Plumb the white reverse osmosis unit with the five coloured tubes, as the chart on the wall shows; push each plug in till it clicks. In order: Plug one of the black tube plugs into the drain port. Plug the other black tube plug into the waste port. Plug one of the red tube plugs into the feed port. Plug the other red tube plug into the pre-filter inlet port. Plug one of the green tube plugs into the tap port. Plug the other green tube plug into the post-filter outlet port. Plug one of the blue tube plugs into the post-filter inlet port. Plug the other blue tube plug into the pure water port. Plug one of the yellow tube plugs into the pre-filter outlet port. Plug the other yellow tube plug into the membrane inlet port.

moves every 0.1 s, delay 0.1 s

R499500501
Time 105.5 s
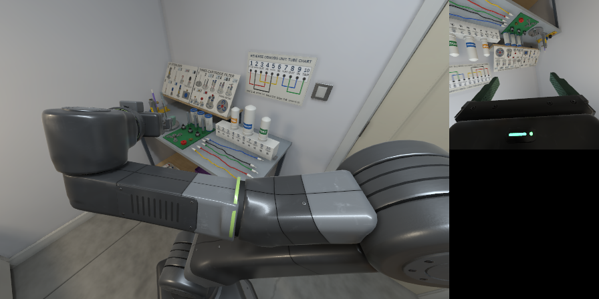C539 R447550344487536592401491490110e542535268

hold
R499500501499501502500
R499500502498503504500
R499501504497506507500
R498501506497508510500
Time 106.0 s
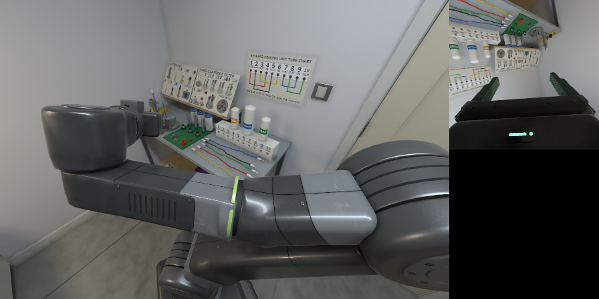C539 R447550345488538592401486493110e541534268

R498501508496510513500
R499501510495513516500
R499502512495515519500
R499503513495518522500
R500503515494520524500
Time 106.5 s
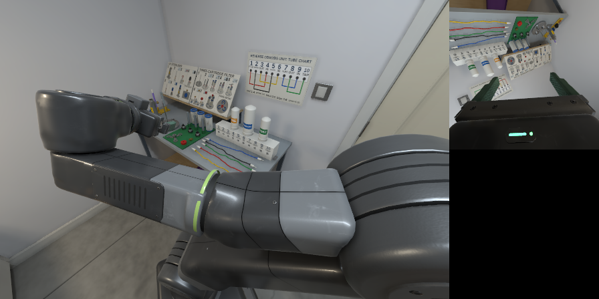C539 R447551350497543590411458517110e533529263

R500504518495522526500
R501505520496524527500
R503506522496526529500
R504507524497528530500
R506509525498531531500
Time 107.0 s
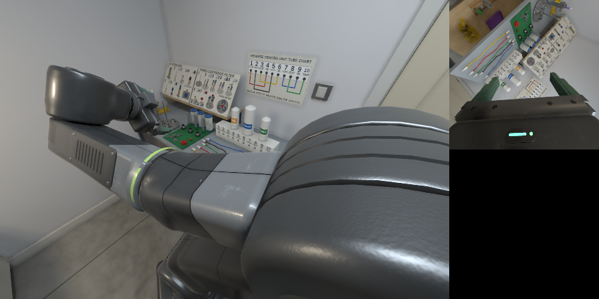C539 R448554360511554584458427553110e516522258

R508510527500533531500
R510510528501534531500
R512511529502534531500
R514513529503535531500
R516514529505535529500
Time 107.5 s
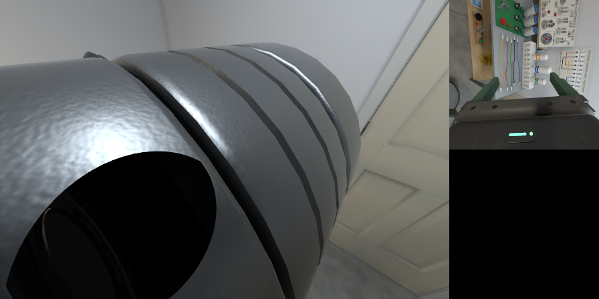C539 R454560375525565572539425554110e496515261

R518514529505535528500
R519514528506535526500
R520514527506535525500
R521514525506533523500
R522514523507531520500
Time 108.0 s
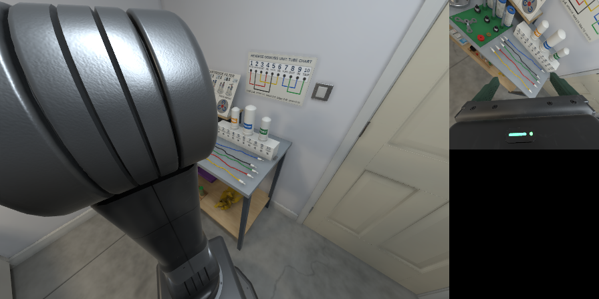C539 R464567390533574559590457503110e482512272

R522514521507529518500
R521513519506527516500
R519511516505524514500
R517509513505520512500
R515508510505517510500
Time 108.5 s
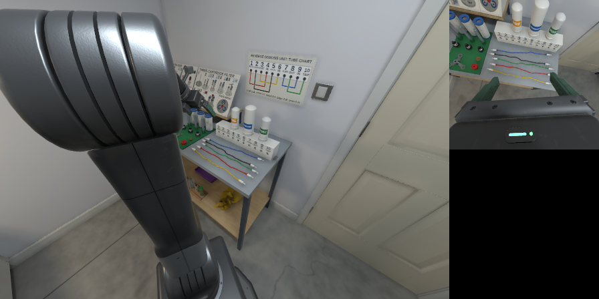C539 R475574400537579549588488453110e475512284

R512507508504514507500
R509505506502510505500
R505502503501505503500
R502500500501502501500
hold
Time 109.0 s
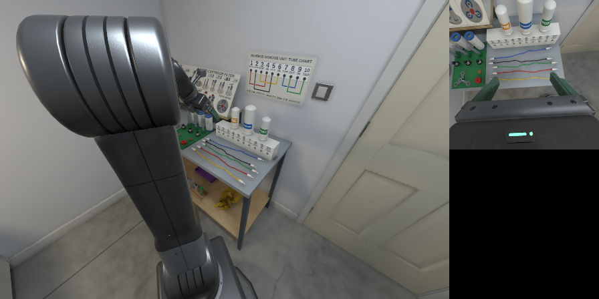C539 R480577404537581546578500437110e473512289

R500500499
hold
hold
R500502500
R500508500e500508500
R500515500e500517500
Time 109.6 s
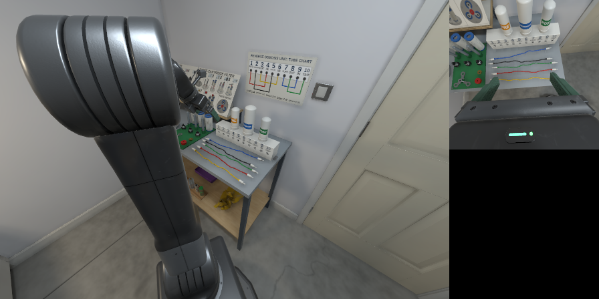C539 R480578404537581546578500437110e473512289

R500521499e500522500
R500525499e500522500
R500526499e500522501
R500523499e500522500
R500520499e500521500
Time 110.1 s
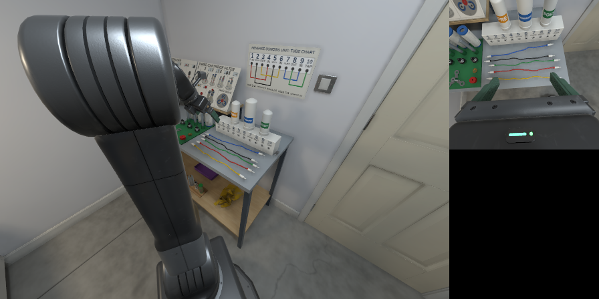C539 R480579404537581546578500437110e473511289

R500520499e500521500
R500521500e500521500
R500521500e500521500
R500520499e500521500
R500519499e500521500
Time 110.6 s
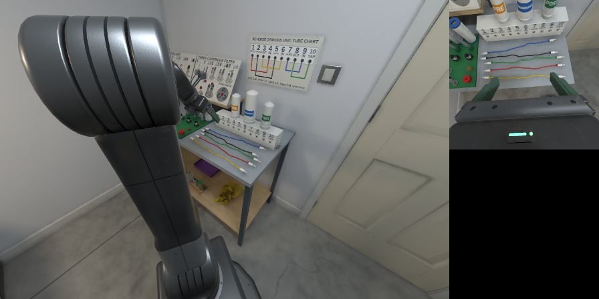C539 R480579404537581546578500437110e473511290

R500520499e500521500
R500519500e500521500
R500515500e500521499
R500508499e500514499
hold
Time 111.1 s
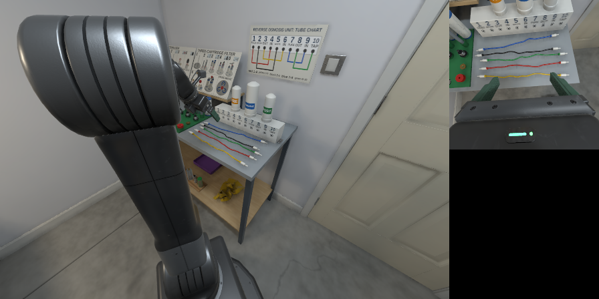C539 R480578404537581546578500437110e473511289

hold
hold
hold
hold
R498504508500494500460
R496508518500488500460
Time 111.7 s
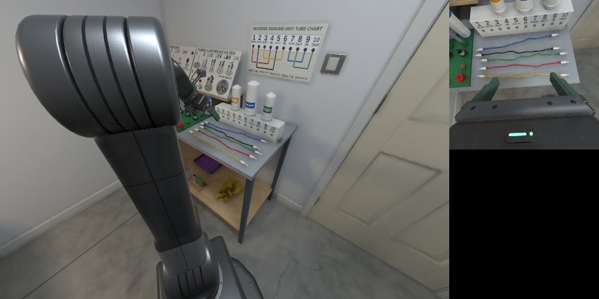C539 R480577404537581546578500438110e473512289

R495513529501481500460
R493517536501476500500
R492520541502472499460
R491521543502471500460
R491521543502471500477
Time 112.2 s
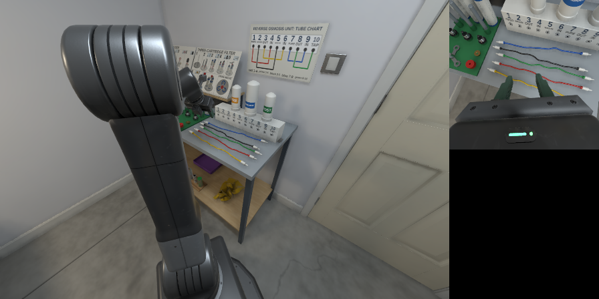C539 R476586422516580558597500474038e472513299

R491522543502471500500
R491522543502470500500
R491523543502470501500
R491523542502471501500
R491523542502471501500
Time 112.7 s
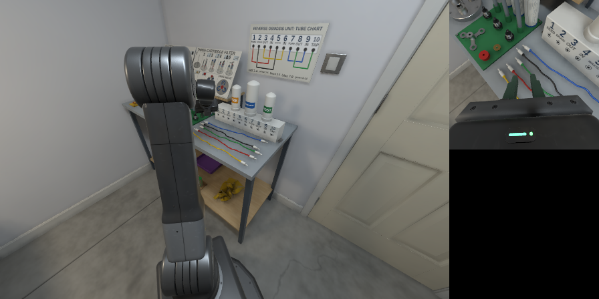C539 R471598445483578560596500527026e472520321

R491522541501471501500
R492522540501472501500
R493520535502475501500
R493517529502479501500
R495512521501485501500
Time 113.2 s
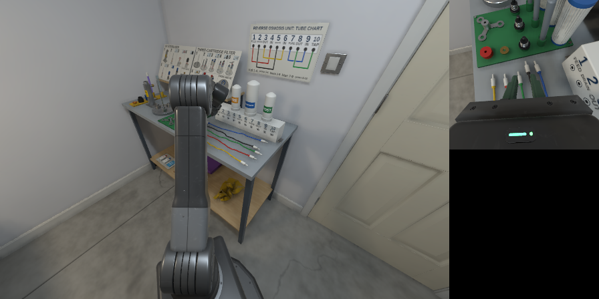C539 R467610466456577546572500569026e477536348

R496508513500490501500
R498503506
hold
R500499499501500500500
hold
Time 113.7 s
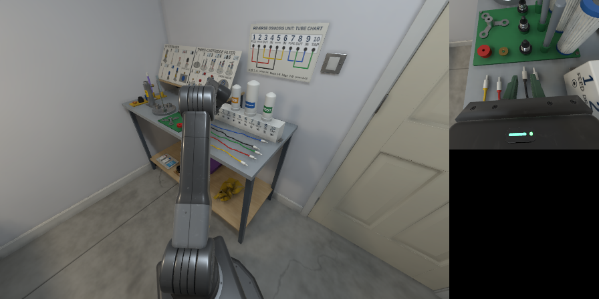C539 R466614472450576541563500578026e479546358

hold
R499499499
hold
R499498498
R498498498
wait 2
R500499499
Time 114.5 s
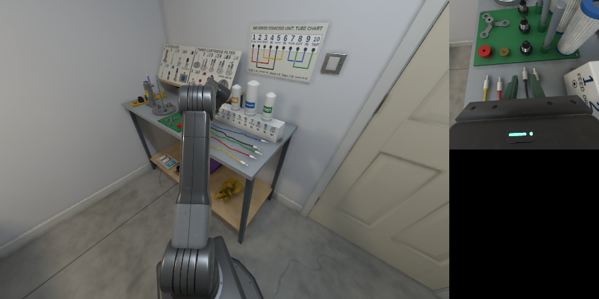C539 R465613472450576541563500578026e479545358

hold
R499501500500500500493
R496506502
R493513504
R491519506
R491521507
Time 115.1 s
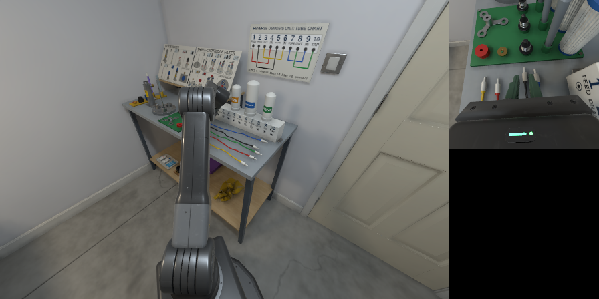C539 R464618473450576541563500578019e478547359

R493521505
R496517503
R498513500
R499507499
R499503499
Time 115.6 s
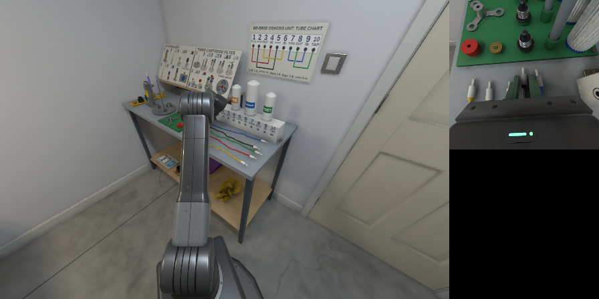C539 R461627475450576541563500578019e477552363

R500501499500501500481
hold
hold
hold
hold
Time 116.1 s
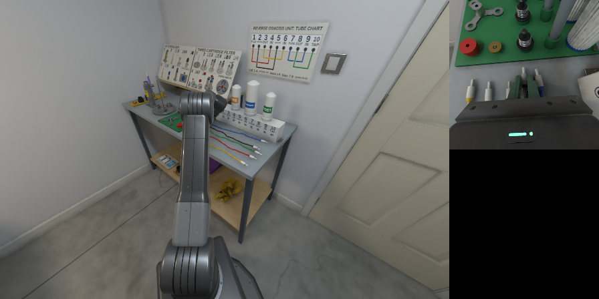C539 R461628476450576541563500577012e477552364

hold
R500494498500502500500
R500484498500506500500
R502477498500513500500
R505478497500521500500
R507483496500527499500
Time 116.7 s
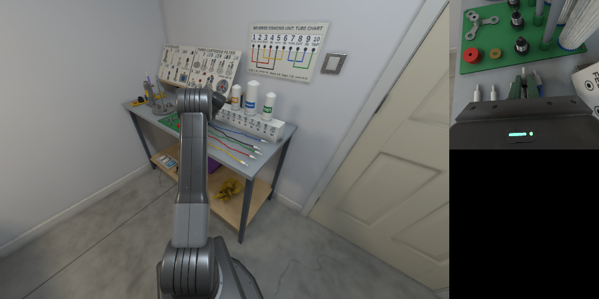C539 R462622475456576547574501568012e476548360

R507488495500529499500
R508493496500529499500
R509496497500529500500
R511497498501530500500
R513496500501530499500
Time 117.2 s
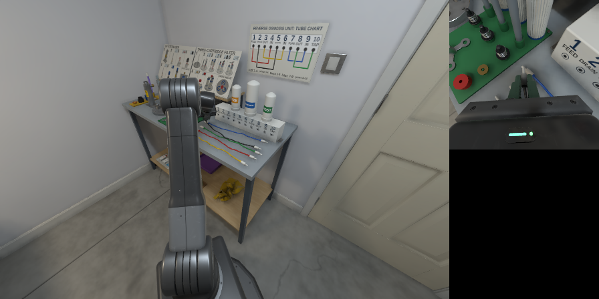C539 R467617474486577563598501521012e469539351

R517497504501529499500
R523499508500529500500
R526501506500529500500
R526501500501529500500
R524501495501528499500
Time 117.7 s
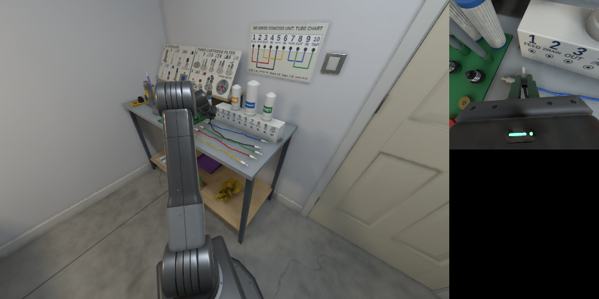C539 R478617476520577561595500469012e465541353

R522501494500525499500
R519502498500519500500
R516501503500512500500
R512500505500507500500
hold
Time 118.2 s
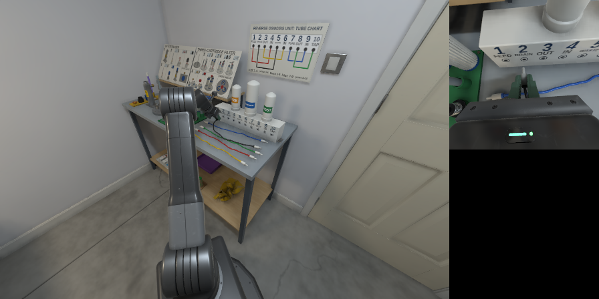C539 R488618476540576550578500438012e464546358

hold
hold
hold
hold
hold
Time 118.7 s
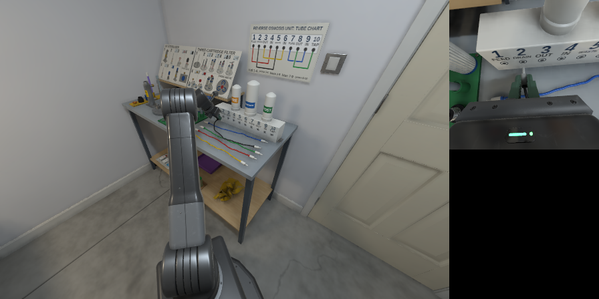C539 R489618476541576550578500437012e465548359

R503499502
R506499506
R507499507
R506498506
R506498506
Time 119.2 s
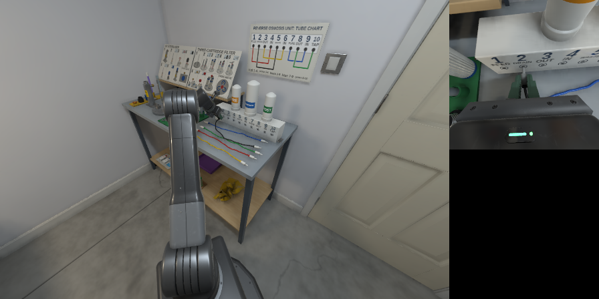C539 R491618479541576550578500437012e465550361

R506499507
R507499508
R507499508
R506499507
R505499506
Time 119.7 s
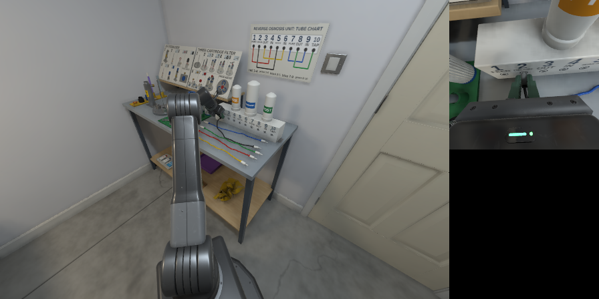C539 R494618482541577549577499437012e467553364

R503499504
R503499503
R500499500
R498499497
R497499496
hold
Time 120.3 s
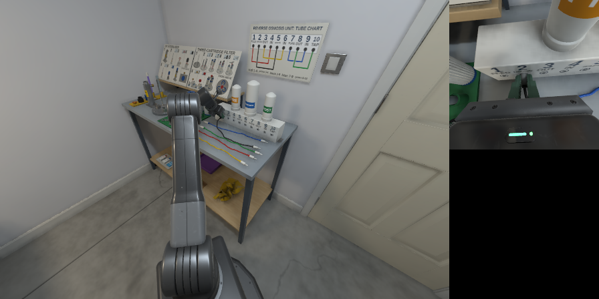C539 R494618482541576550578500437012e467553364

hold
R499498496500500500514
hold
hold
hold
hold
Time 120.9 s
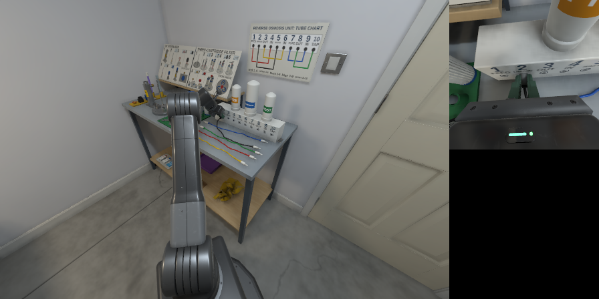C539 R494618482541576551578500437012e467552363

hold
R499498499
R497490493500502500500
R497481485500504500500
R502476471500510500500
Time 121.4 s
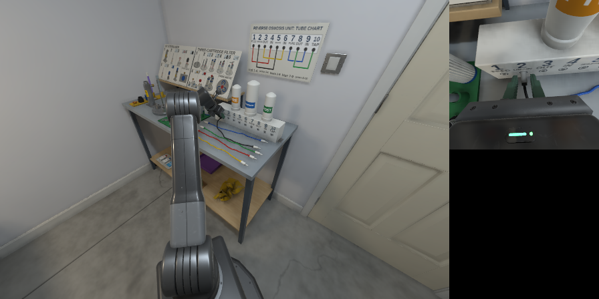C539 R493617480541576550577500436026e466551362

R510478460500517501500
R518483454500522500500
R524490452499525500500
R527496453499526500500
R529499454500527500500
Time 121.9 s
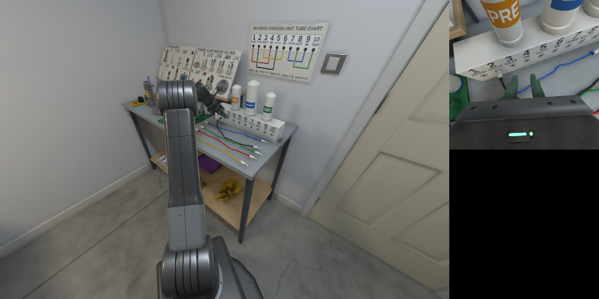C539 R499608461554577535554500416026e467540352

R531502455500528500500
R531504456499528500500
R532504456499527500500
R532505456500527500500
R532506457500527500500
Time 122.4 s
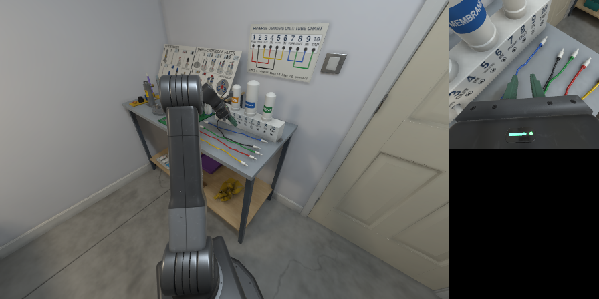C539 R516609438564577505508500400026e472536348

R531507459500526500500
R528506464500524501500
R524505470500520501500
R517504477499514500500
R511502484499510500500
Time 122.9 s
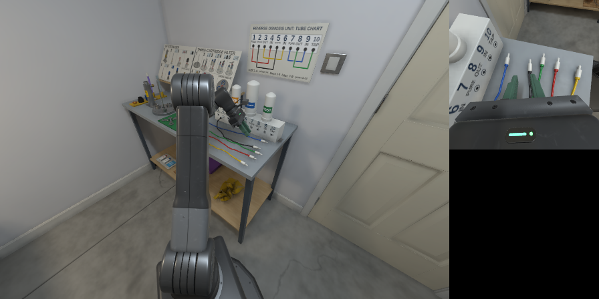C539 R531612418559578478464501407026e479535347

R506501491
hold
R499499499
hold
R500500499
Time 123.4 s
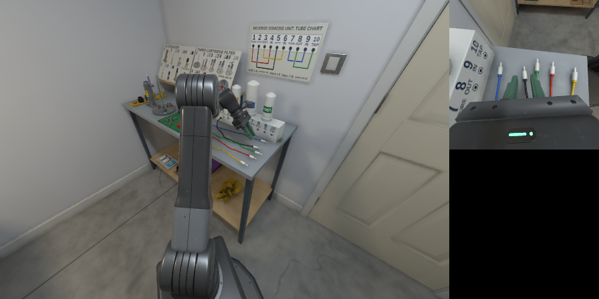C539 R534613414557578472456500410026e481536347

R502504497
R505510496
R508516495
R509521494
R508522494
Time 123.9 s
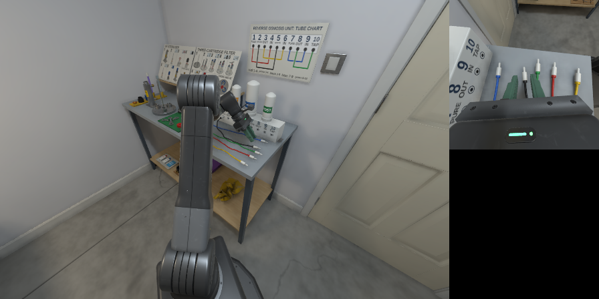C539 R537617413557577472456500410026e483536348

R506519496
R503514497
R501510498
R500506499
R499502499500500499474
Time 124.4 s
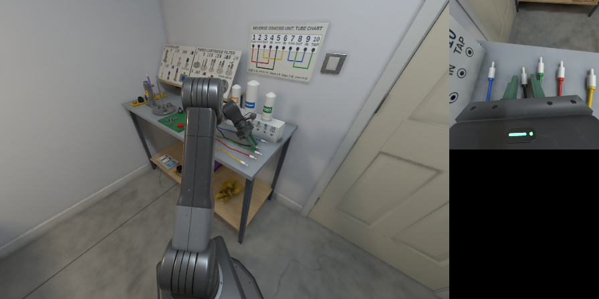C539 R539627412557577472456500410026e484538350

R499500499
hold
hold
hold
hold
R499497499501499500500
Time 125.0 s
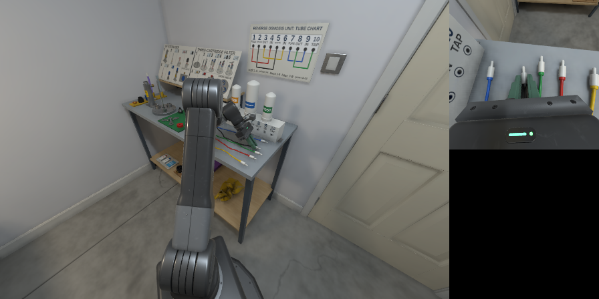C539 R539628412557577472456500410012e484539351

R498487500501496500500
R496476502500492500500
R490468509500484500500
R483467517500476500500
R477473523500471500500
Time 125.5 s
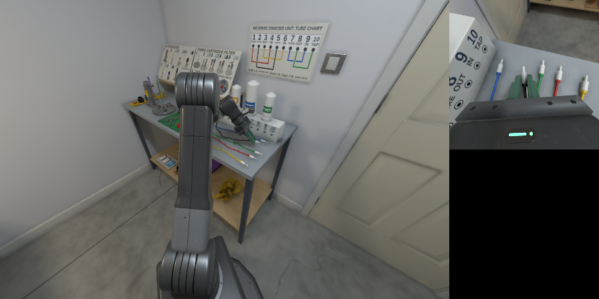C539 R536618415561577483473500404012e482534346

R474482527500470500500
R472489529500469500500
R471494530500468500500
R471497531501468500500
R473498532501469501500
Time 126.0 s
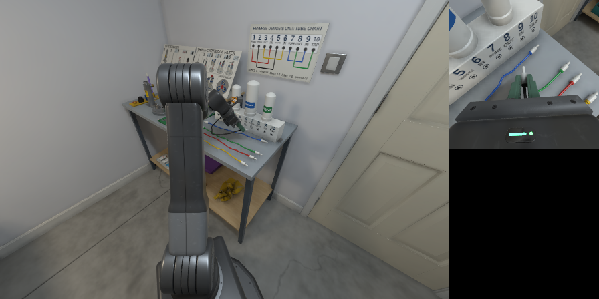C539 R522611430561577518529499404012e476528338

R476501535500469501500
R481506537500470500500
R490512537501475500500
R499515534501481501500
R505514525500488501500
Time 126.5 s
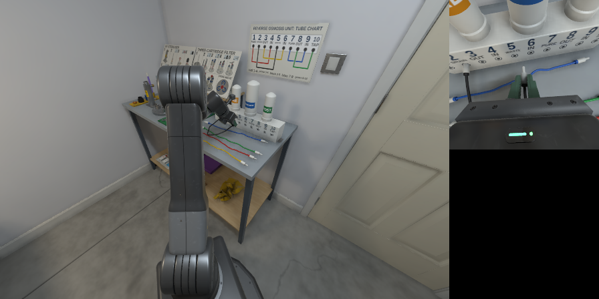C539 R512614449544577546572499431012e475530340

R507510516
R505504507501499500500
R502501502
R500499499
hold
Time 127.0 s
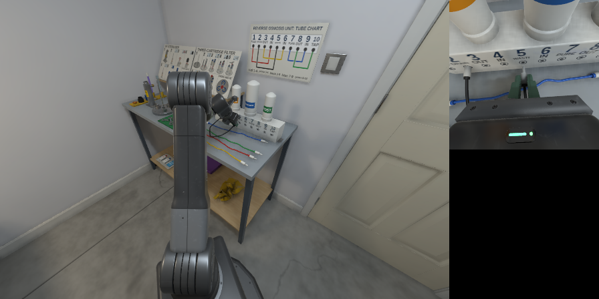C539 R515618456540577549577500437012e477534345

hold
R502499502
R504499505
R505500506
R505499505
R506498506
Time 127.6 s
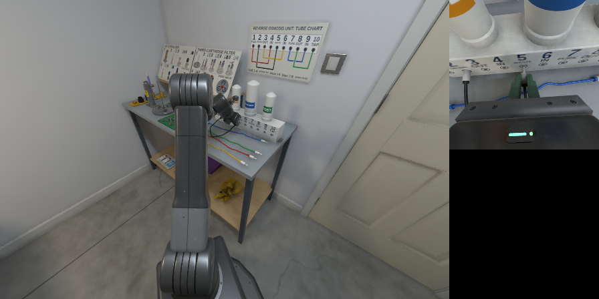C539 R516618458540577549577500437012e478535347

R506499507
R507499508
R507499508
R507499508
hold
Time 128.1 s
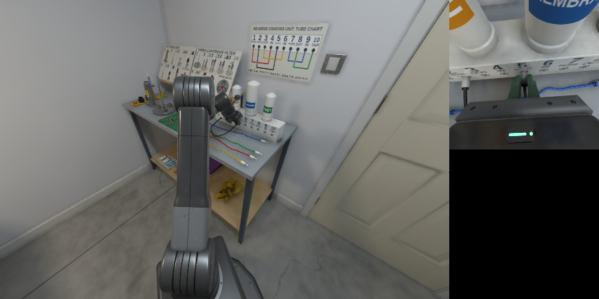C539 R519618461540578548577500436012e479537350

R504499505
R503499504
R501499501
R499499498
R498499497
hold
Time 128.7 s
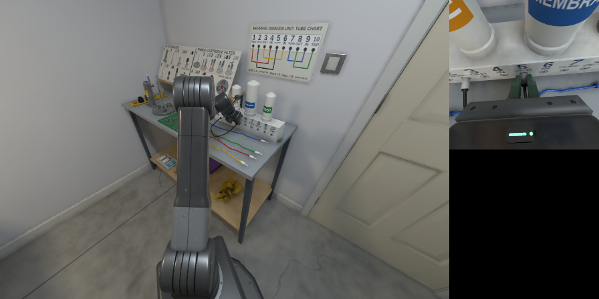C539 R519618461540577549578500437012e479537350

hold
R499499498500500500513
hold
hold
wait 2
R500498498
